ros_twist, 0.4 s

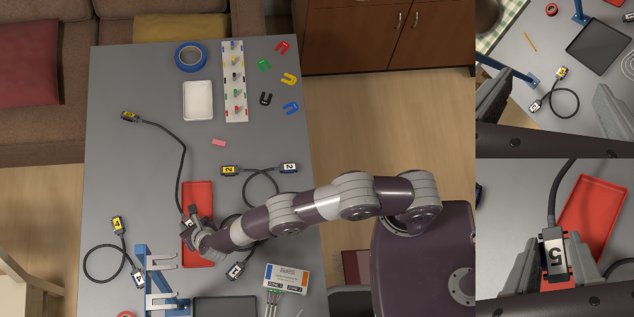R 642 -257 115, 36 -54 -76, -82 -57 2, 34. L 425 247 407, 60 -32 -73, -76 -51 -40, 94. Base. Camera 474 279 1781, 1 -41 -91, -100 2 -2

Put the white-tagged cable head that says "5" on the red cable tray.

right_twist: {linear: {x: -0.012, y: 0.046, z: -0.151}, angular: {x: 0.06, y: 0.05, z: -0.02}}
right_gripper: {position: 0.000}
left_twist: {linear: {x: 0.000, y: 0.000, z: 0.000}, angular: {x: 0.00, y: 0.00, z: 0.00}}
left_gripper: {position: 0.094}
cmd_vel: {linear: {x: 0.000, y: 0.000}, angular: {z: 0.000}}
